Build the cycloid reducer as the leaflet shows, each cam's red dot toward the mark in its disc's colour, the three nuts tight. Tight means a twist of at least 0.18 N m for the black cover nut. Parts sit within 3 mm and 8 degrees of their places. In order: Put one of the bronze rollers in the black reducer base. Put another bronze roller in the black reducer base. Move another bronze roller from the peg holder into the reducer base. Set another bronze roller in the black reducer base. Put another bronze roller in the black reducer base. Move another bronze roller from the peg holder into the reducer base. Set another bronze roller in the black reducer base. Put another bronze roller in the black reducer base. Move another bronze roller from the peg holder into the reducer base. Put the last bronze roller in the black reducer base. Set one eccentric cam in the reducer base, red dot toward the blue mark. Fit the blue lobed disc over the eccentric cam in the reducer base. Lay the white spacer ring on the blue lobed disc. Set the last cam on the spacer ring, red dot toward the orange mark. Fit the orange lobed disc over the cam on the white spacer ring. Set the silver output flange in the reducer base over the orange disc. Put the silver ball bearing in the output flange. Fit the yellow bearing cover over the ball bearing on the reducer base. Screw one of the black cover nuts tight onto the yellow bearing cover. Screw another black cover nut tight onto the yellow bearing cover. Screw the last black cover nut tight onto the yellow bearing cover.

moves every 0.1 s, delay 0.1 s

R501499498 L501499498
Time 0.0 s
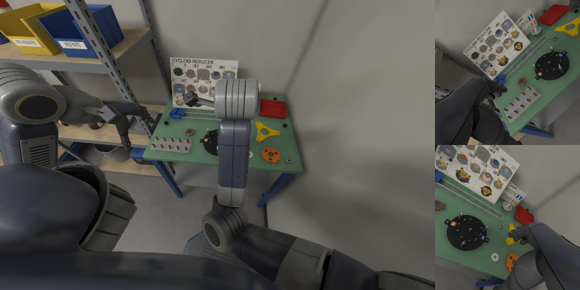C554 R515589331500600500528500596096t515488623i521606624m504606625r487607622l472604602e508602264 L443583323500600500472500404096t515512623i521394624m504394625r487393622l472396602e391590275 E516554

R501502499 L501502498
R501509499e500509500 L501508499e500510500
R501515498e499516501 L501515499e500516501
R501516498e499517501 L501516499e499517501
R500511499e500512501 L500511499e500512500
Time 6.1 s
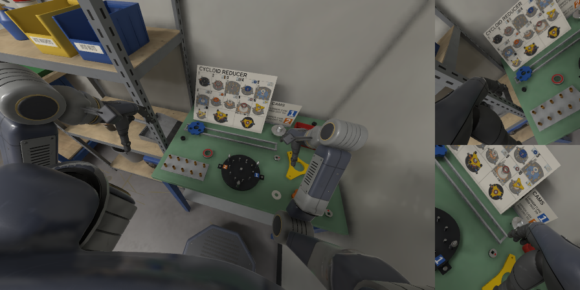C554 R575619327501600493494507600096t515488623i521606624m504606625r487607622l472604602e561626258 L442583323500600500472500404096t515512623i523394624m506394625r490460566l478461560e390590275 E516554

R520515473501494506500e513509474
R516512474502495506500e509507474
R512509475503495507500e505506475
R509508476504496507500e502506477
R506506478505496506500e499505479
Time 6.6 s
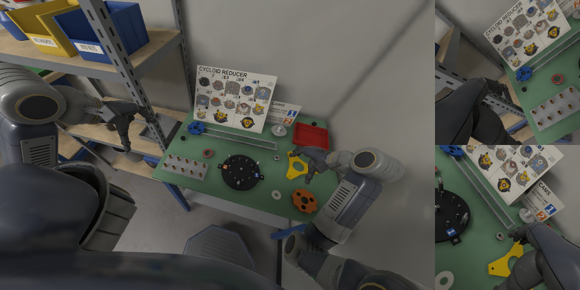C554 R583627313490599497483501599096t515488623i521606624m504606625r487607622l472604602e565630244 L442583324500600500472500404096t515512623i523394624m506394625r490460566l478461560e390591275 E516554

R504503480505497506500e497504481
R503501483505498505500e496502484
R501501485505498505500e495502487
R500500487505498504500e495502490
R500499490504499503500e496501492
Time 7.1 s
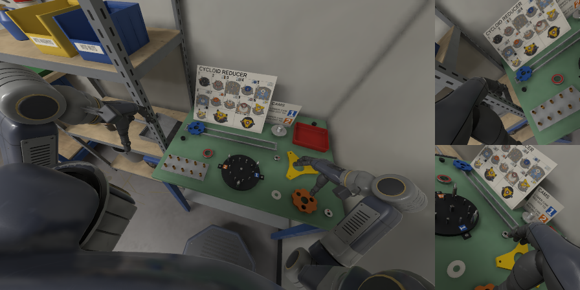C554 R584628305480598507479489597096t515488623i521606624m504606625r487607622l472604602e563631236 L442583324500600500472500404096t515512623i523394624m506394625r490460566l478461560e390590275 E516554

R500499493503499503500
R500499495502499502500
R500500496
hold
hold
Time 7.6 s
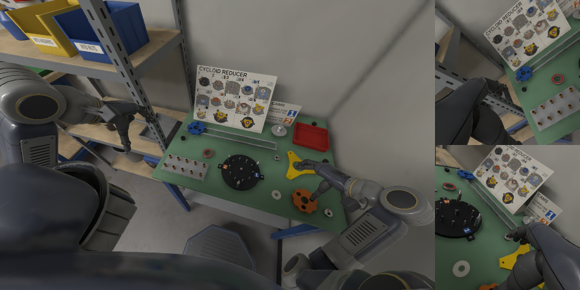C554 R584628302477597511478484596096t515488623i521606624m504606625r487607622l472604602e561631234 L442583324500600500472500404096t515512623i523394624m506394625r490460566l478461560e390590275 E516554

hold
hold
R501499499
R501499498
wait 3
L500500499
L499502498499500500500
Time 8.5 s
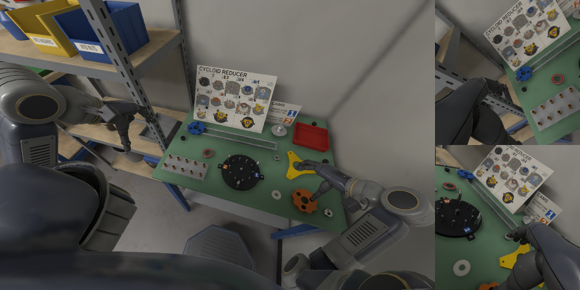C554 R584627302477597511478484596096t515488623i521606624m504606625r487607622l472604602e562631234 L442583324500600500472500404096t515512623i523394624m506394625r490460566l478461560e390590275 E516554

L497505497498499500500
L494509496497498500500
L492513495495498500500e500506485
L491517493493498499500e500506481
L490521490492497499500e502510478
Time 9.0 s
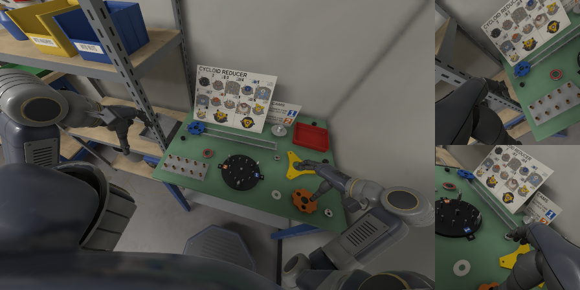C554 R584628302477597510478484596096t515488623i521606624m504606625r487607622l472604602e561631234 L439588322500600493475493403096t515512623i523394624m506394625r490460566l478461560e391594268 E516554

L489525488491496499500e504512476
L489528486490497498500e506513473
L490530483490497497500e509515470
L492532480489497496500e512516468
L495534478489497495500e516516468
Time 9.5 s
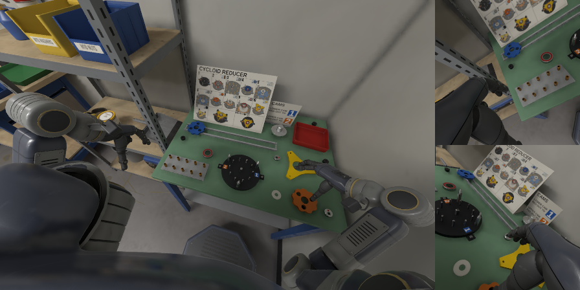C554 R584627302477597510478484596096t515488623i521606624m504606625r487607622l472604602e562631234 L434604314506597475480476405096t515512623i523394624m506394625r490460566l478461560e395601253 E516554

L498535477489498494500e520517468
L503535476489499493500e523517469
L508534475490500491500e527517470
L514533476492500490500e531518472
L519531478494501489500
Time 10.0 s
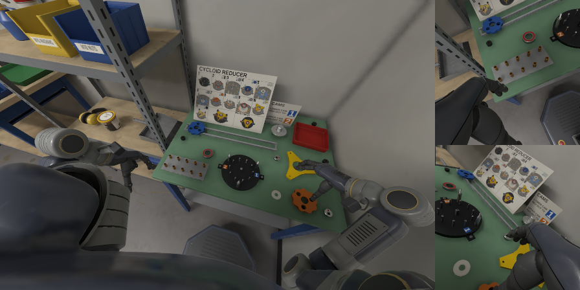C554 R584628302477597510478484596096t515488623i521606624m504606625r487607622l472604602e562631234 L435622302519588457478461411096t515512623i523394624m506394625r490460566l478461560e406609239 E516554

L524527482495502488500
L528524486497502488500e538517486
L531520491500503488500e542518491
L533516497502504488500e541517497
L534511503504505488500e539515502
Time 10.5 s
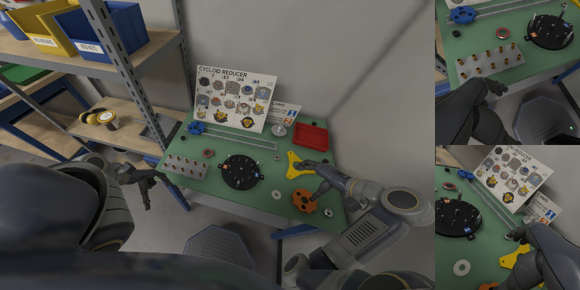C554 R584627302477597510478484596096t515488623i521606624m504606625r487607622l472604602e562631234 L451637293538578450464462415096t515512623i523394624m506394625r490460566l478461560e431621228 E516554

L533507509507505489500e538514507
L531503514509505490500e536513512
L528499518510506492500e532512517
L525496522512506494500e528510520
L520493525513505496500e524509522
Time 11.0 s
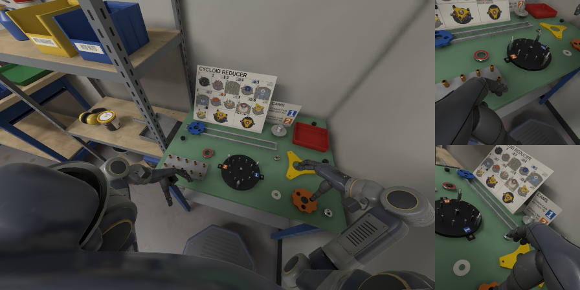C554 R584628302477597511478484596096t515488623i521606624m504606625r487607622l472604602e561631234 L469639301547577456449483415096t515512623i523394624m506394625r490460566l478461560e450628236 E516554

L515491526514505498500e519508524
L511490527514505499500e514506525
L507489527514505501500e510505525
L503489526514505503500e506504525
L500489524513504504500
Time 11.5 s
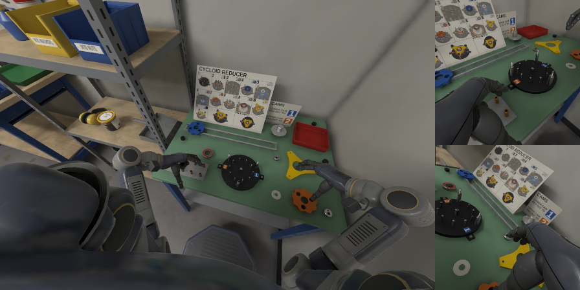C554 R584628302477597511478484596096t515488623i521606624m504606625r487607622l472604602e561631234 L476635317544586473441505420096t515512623i523394624m506394625r490460566l478461560e457631250 E516554

L497490523512504504500
L495490521511504505500
L493491518510503506500e495500518
L493493515508502506500e492500514
L492494513507502506500e493500513
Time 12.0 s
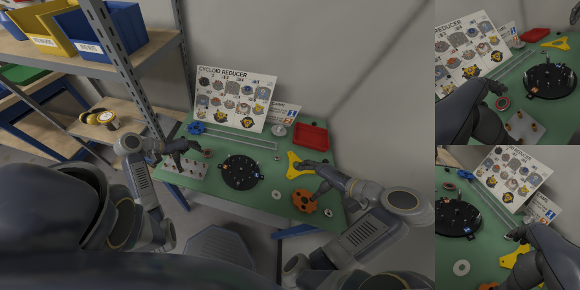C554 R584627302477597511478484596096t515488623i521606624m504606625r487607622l472604602e561631234 L473630329534593489434515426096t515512623i523394624m506394625r490460566l478461560e455632260 E516554

L493494510506502505500e495499512
L494495508505502504500e495499509
L495496506504501503500
L497497503502501502500
L498499501
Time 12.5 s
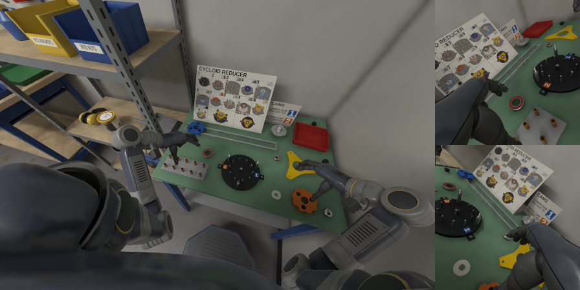C554 R584627302477597511478484596096t515488623i521606624m504606625r487607622l472604602e561631234 L470628335526596496430516430096t515512623i523394624m506394625r490460566l478461560e453631265 E516554

hold
hold
L500499499
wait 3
L500499498
hold
hold
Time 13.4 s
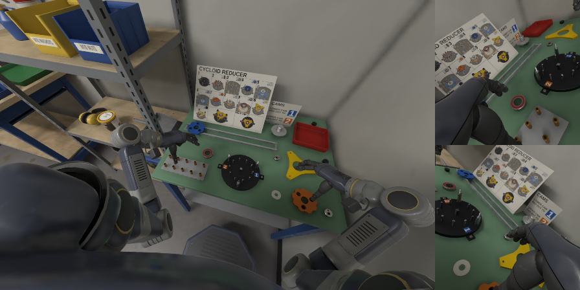C554 R584627302477597510478484596096t515488623i521606624m504606625r487607622l472604602e561631234 L469627335526597496430516430096t515512623i523394624m506394625r490460566l478461560e453631265 E516554

L507507491501500504500t500498501i500504501m500502500
L516517483502499509500t500490501i500514501m500511500
L524526475502499513500t500489501i500514501m500512500
L528530472502500515500t500487501i501511500m500512500
L523528476502500513500t500488500i501511500m500512500
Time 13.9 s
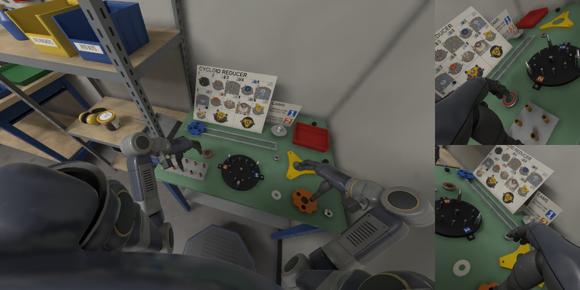C554 R584627302477597510478484596096t515488623i521606624m504606625r487607622l472604602e561631234 L477636327511599498429507430080t515502624i523409626m506405625r490460566l478461560e457631247 E516554

L515523484502500509500t500488500i500511500m500512500
L507513492t500489500i500511500m500512500
L502504497t500489500i500512500m500512500
Lt500490500i500512500m500512500
Lt500491500i500506500m500512500
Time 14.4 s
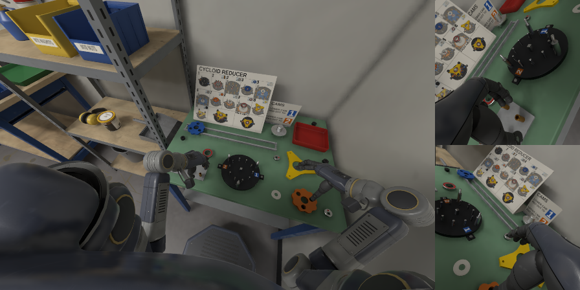C554 R584628302477597510478484596096t515488623i521606624m504606625r487607622l472604602e561631234 L482645321500600500428500430043t515484625i524427626m506424625r490460566l478461560e457629238 E516554

Lt500490500i500506500m500505500
Lt500495500m500505500
Lt500496499i499506499m500504499r500500499l500500499
Lt500497500i500501500m500503500
Lt500494499i500503499m500502499
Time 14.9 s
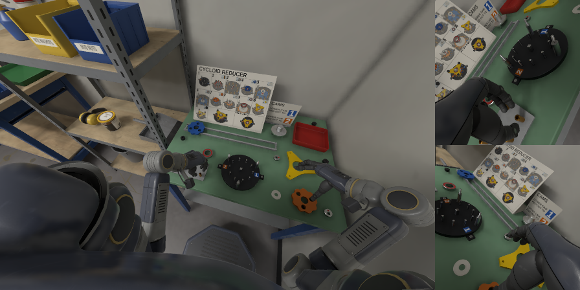C554 R584627302477597511478484596096t515488623i521606624m504606625r487607622l472604602e561631234 L482645321500600500428500430023t515473624i523436625m506435625r490460566l478461560e457629238 E516554

L499501499t500498500i500499500m501500500
L500506499i500499500r500500501
L501511498
L501511498499500500500
L500510499t500501500
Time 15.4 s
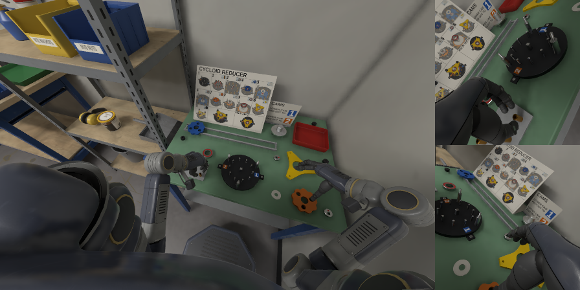C554 R584627302477597511478484596096t515488623i521606624m504606625r487607622l472604602e561631234 L482648321500600500428500430020t515470624i524436625m507436625r490460566l478461559e457628236 E516554

L499509499
L499508499
L500505499
hold
hold
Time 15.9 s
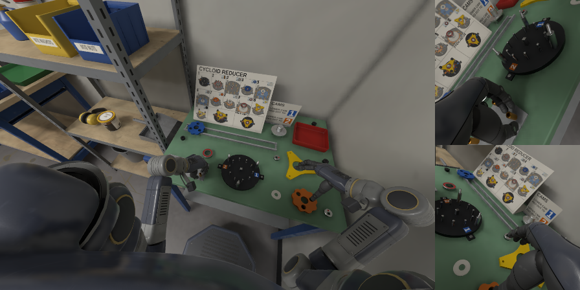C554 R584627302477597511478484596096t515488623i521606624m504606625r487607622l472604602e561631234 L482652321500600499428500430021t515471624i524435625m507436625r490460566l478461559e457628234 E516554

Lt500496500i500504500m500504500
Li500505500
Lt500496500i500505500m499505500
Lt500496500i500505500m500505500
Lt500496500i500504500m500504500
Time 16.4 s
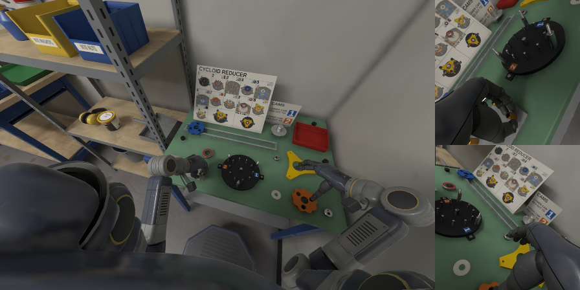C554 R584627302477597511478484596096t515488623i521606624m504606625r487607622l472604602e561631234 L483652321500600499428500430010t515467624i524441625m506441625r490460566l478461559e457628234 E516554

Lt500496500i500503500m500503500
Lt500499500i500501500m500501500
Lt500496498i499502499m500503498r500499498l501499499
L499498499r500500497l501499497
L499492499t500495498i500503499m499504498r500500497
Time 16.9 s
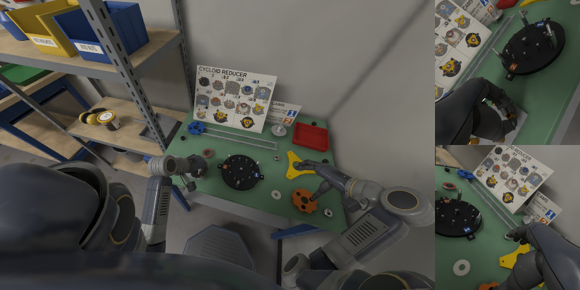C554 R584627302477597511478484596096t515488623i521606624m504606625r487607622l472604602e561631234 L483652321500600499428500430006t515464624i523445625m507443625r490460565l479461559e457628234 E516554

L500485500t500495499m499504499r500500497l500500498
L506481501t500493499i500503499r500500497l500500498
L514480503t500492498i499503499m500504499r500500497l500499498
L526481508r500500497l501499498
L536482511500501500500i499504499m500505498r500499497l501499498
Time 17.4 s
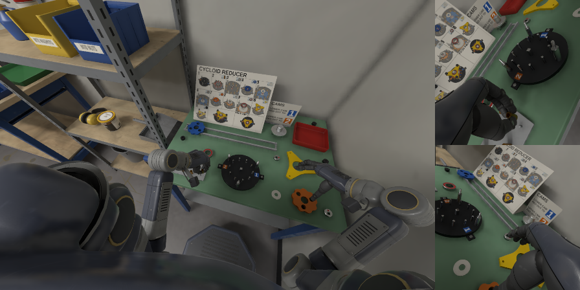C554 R584627302477597511478484596096t515488623i521606624m504606625r487607622l472604602e561631234 L489642323500600500428500430003t515463624i524445625m506444625r490460560l479460554e455630243 E516554

L541485512l500499498
L543488513r500499498l500500498
L544491513
L544493512501501500500r500499498l500499499
L544496512t500491497i499504498l500499499
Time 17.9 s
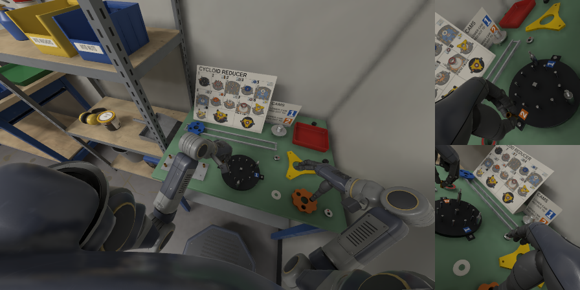C554 R584627302477597511478484596096t515488623i521606624m504606625r487607622l472604602e561631234 L513636330499600500427499431003t515463624i524446625m506444625r490459557l478459552e454631267 E516554

L545499513500501499500t500490497i499505498m500506497r499499499
L544503513t501489496r499499499e510491535
L540509512
L529514509501501499500
L517516505t500490497i498505498r500499500
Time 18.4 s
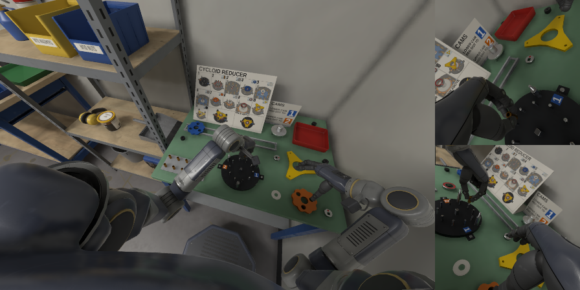C554 R584628302477597510478484596096t515488623i521606624m504606625r487607622l472604602e561631234 L534639337499600499427499432002t516462624i524446625m506444625r490458556l478458551e459628282 E516554

L506511501
L501504499t500492498
Lt500493498i499504499m500505498
hold
Li500503499m500504498
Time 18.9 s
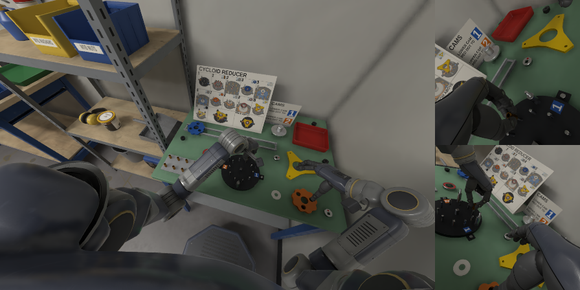C554 R584628302477597511478484596096t515488623i521606624m504606625r487607622l472604602e561631234 L537643338500600500426500433003t515463624i523446625m507444625r490457556l478458551e460627283 E516554

Lt500494498
L498499499
Lt500495498i499502499r500501501l500501501
Lm499503499
Lt500493498
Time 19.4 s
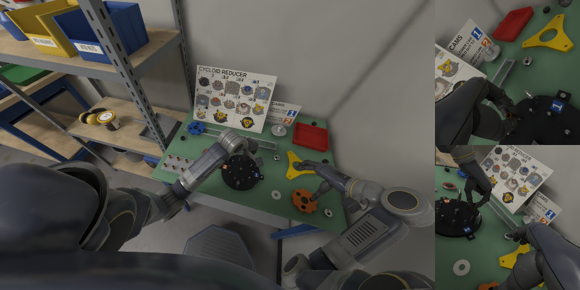C554 R584628302477597511478484596096t515488623i521606624m504606625r487607622l472604602e561631234 L537643338500600500426500433004t515464624i523446625m507444625r490458557l478459552e460627283 E516554

Lt500492498i499503499m499504498
Lr500499499
L500500500m500505498l501499499
L501502501i500504499
L502504501
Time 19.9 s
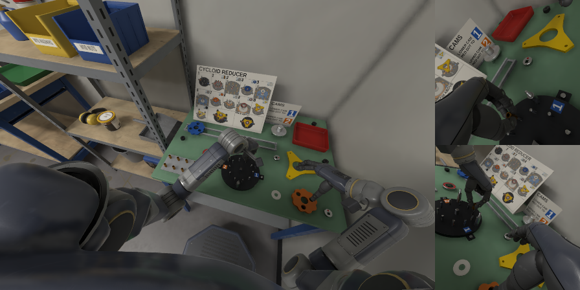C554 R584628302477597511478484596096t515488623i521606624m504606625r487607622l472604602e561631234 L537643338500600500426500433003t515463624i523446625m506444625r490457556l478458551e460627283 E516554

L501505500
L499507499t500494498i499503499m500504498
L498510499i499502499
L499512499t500495498m500503498r500500501l500501501
L499512499
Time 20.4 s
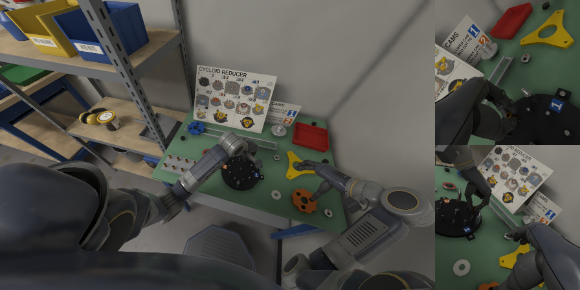C554 R584628302477597511478484596096t515488623i521606624m504606625r487607622l472604602e561631234 L537648338500600500426500433003t515463624i524446625m506444625r490457556l478458551e459628281 E516554

L499508499
L499503499t501493498i499503499m500504498
Lt501492498r500500499
L499500499l500499499
hold
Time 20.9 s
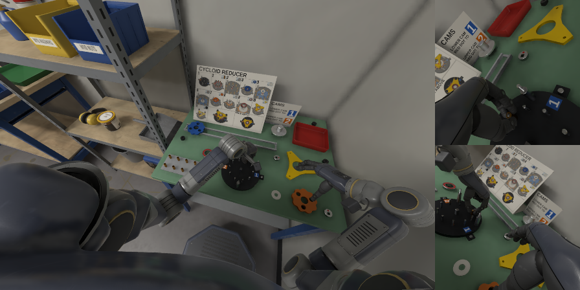C554 R584628302477597511478484596096t515488623i521606624m504606625r487607622l472604602e561631234 L537651338500600500426500433003t515463624i523446625m506444625r490457557l478459552e459629280 E516554

Lt500496499i500502499m500502499
Lt500500499i500501500m500501500r500500501l500501501
Lt500502500i500498500m500499500
Lt500503500i500497500m500497500
Lt500503500i500496500m500496500
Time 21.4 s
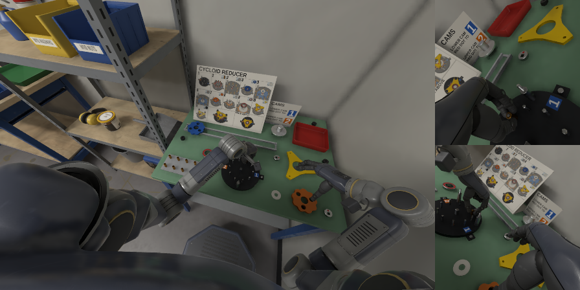C554 R584628302477597511478484596096t515488623i521606624m504606625r487607622l472604602e561631234 L537651338500600500426500433007t515466624i524444625m506443625r490457557l478459552e459629280 E516554

Lt500504500i500493500m500494500r500501502l501500502
Ll501502503
Lr500503504l501502503
L499495500r500503504l501502503
L499488500
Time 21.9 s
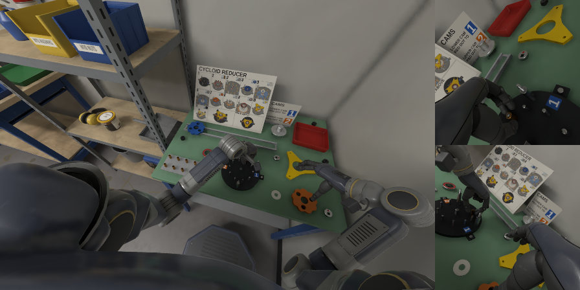C554 R584628302477597511478484596096t515488623i521606624m504606625r487607622l472604602e561631234 L537651338500600500426500433017t515469624i524437625m506437625r490460561l478461555e459629280 E516554

L497480499500499500500t500502500i500498500m500498500r500500502l500500502
L492474498500498500500r500500502l500500502
L480472497500497500500
L464474496499494500500r500500502
L453479495499492500500r500499501l500499501
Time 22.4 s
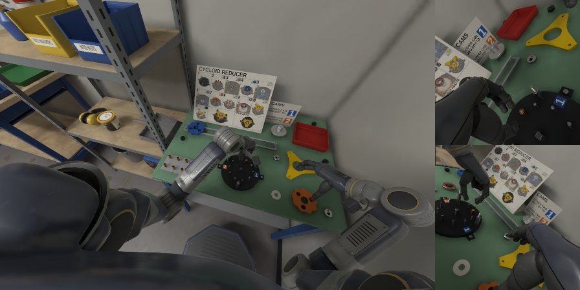C554 R584628302477597511478484596096t515488623i521606624m504606625r487607622l472604602e561631234 L528637337500600500430500428021t515471624i524435625m506435625r490461565l479462558e458628280 E516554

L447487494500491500500r500499501
L445496495500491500500
L445502495500491501500
L446508494500491501500
L448515494500491501500
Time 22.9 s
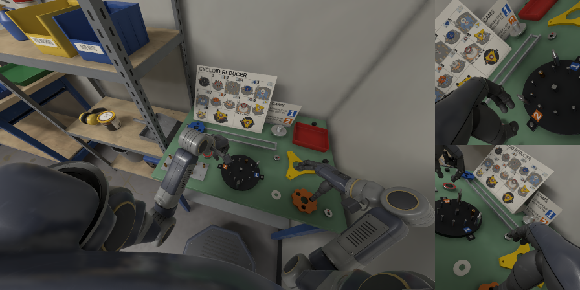C554 R584628302477597510478484596096t515488623i521606624m504606625r487607622l472604602e561631234 L499635335500600500443500418021t515471624i524435625m506435625r490460566l478461559e453632262 E516554

L457520495500493501500
L471523497500495501500
L484520498500497500500
hold
hold
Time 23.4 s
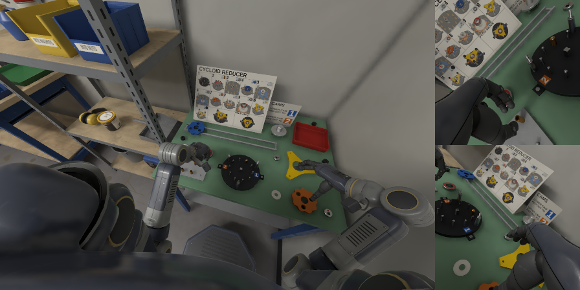C554 R584628302477597511478484596096t515488623i521606624m504606625r487607622l472604602e561631234 L486645334500600500450500413021t515471624i524435625m506435625r490460566l478461559e454631247 E516554

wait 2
L499500499
L499501499
L500505498
L501510497500500501500
L501511498
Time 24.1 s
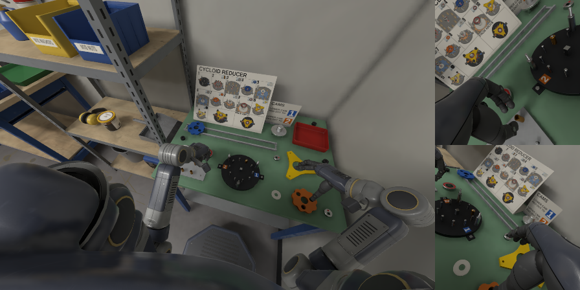C554 R584628302477597511478484596096t515488623i521606624m504606625r487607622l472604602e561631234 L486647333500600500450500413021t515471624i524435625m506435625r490460566l478461559e454631245 E516554

L500510499
L500509499
L499508499
L499505500
hold
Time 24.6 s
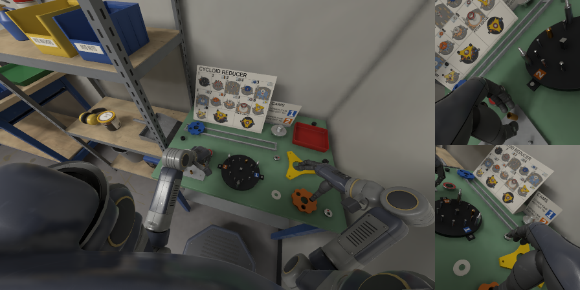C554 R584628302477597510478484596096t515488623i521606624m504606625r487607622l472604602e561631234 L486652333499600500450499413021t515471624i524435625m506435625r490460566l478461559e455630243 E516554

hold
L500499499t500497500i500503500m500504500
Li500504500
Lt500497500i500504500m500504500
Lt500497500i500504500m500505500
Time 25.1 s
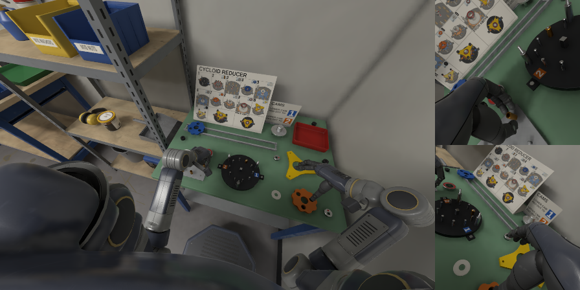C554 R584628302477597511478484596096t515488623i521606624m504606625r487607622l472604602e561631234 L486652333499600500450500413015t515469624i524439625m506438625r490460566l478461559e455630243 E516554

Li500504500
Lt500497500i500504500m500504500
Lt500497500i500503500
Lt500497500
Lt500501500i500499500
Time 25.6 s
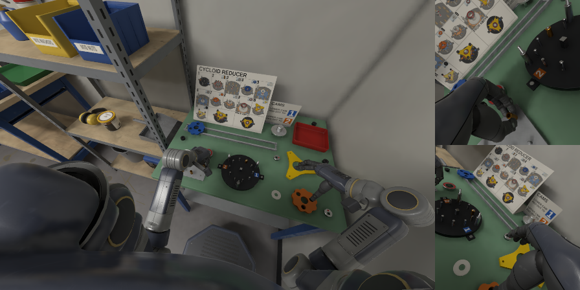C554 R584628302477597511478484596096t515488623i521606624m504606625r487607622l472604602e561631234 L486652333499600500450500413007t515465624i524444625m506443625r490460566l478461559e455630243 E516554

Lt500497499i500501500m500503499
L499498499t500496498i499502499r500500497l501500497
L499492499t500496499
L501485499t500496499i500502499m500503498r500500497
L509480499500499500500t500495499m499504498r500500497l500500498
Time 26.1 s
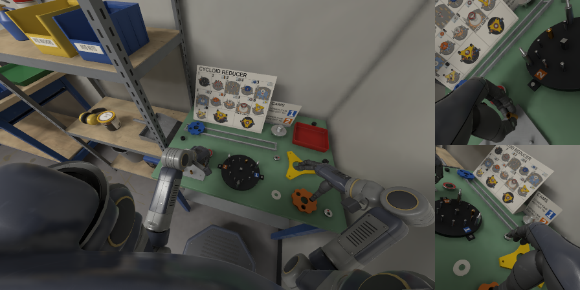C554 R584628302477597510478484596096t515488623i521606624m504606625r487607622l472604602e561631234 L486650333499600500450500413005t515464624i523445625m507444625r490460563l479461557e455630243 E516554

L519477499499497500500t500493498i500503499l500500498
L534478498499496500500r500500497l501499498
L546481498500495500500t500492498i499504499m500505498r500500497l501499498
L551485498500494500500t500491497l500499498
L553488497500493499500t500490497i499505499m500506498r499499498l500499498
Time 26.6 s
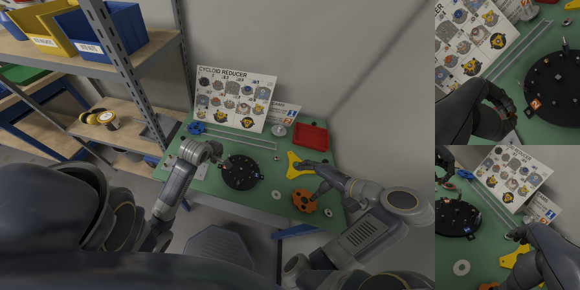C554 R584628302477597511478484596096t515488623i521606624m504606625r487607622l472604602e561631234 L503639332499600499457499410003t516463624i524446625m506445625r491460559l479460553e453632257 E516554

L554492497500493499500
L554496497500493500500r500499499l500499499
L554501497500493500500m500506497r500499499
L551506498500494499500e525488532
L538514498500495499500e517491519
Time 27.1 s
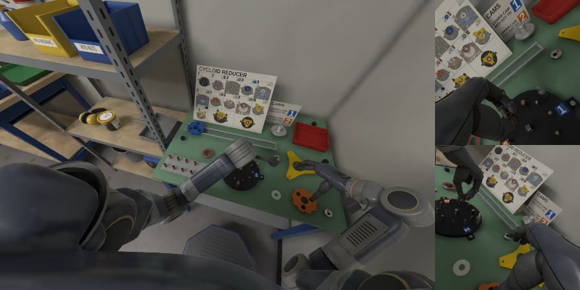C554 R584628302477597510478484596096t515488623i521606624m504606625r487607622l472604602e561631234 L536637331499600499470499405002t516463624i524446625m506445625r490459557l478459551e465626284 E516554

L523518498500497499500t500491497r500499499
L510512499
L502504499t500492497r500498499
Lt500493498i499503499m500505498
Lt500495499i499502499m500504499
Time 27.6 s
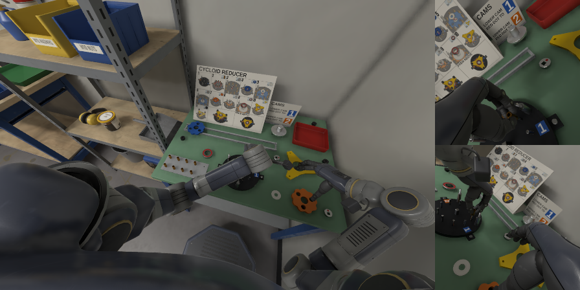C554 R584628302477597511478484596096t515488623i521606624m504606625r487607622l472604602e561631234 L543643331500600499472499404003t515463624i524446625m507445625r490457556l478458551e467625286 E516554

L499500500t500494498m499504498
L499501501501499500500
L499503502t500494498m500503498r500500501
L499505501m500503498
L499506500t500493498i499503499m500504498r499500500
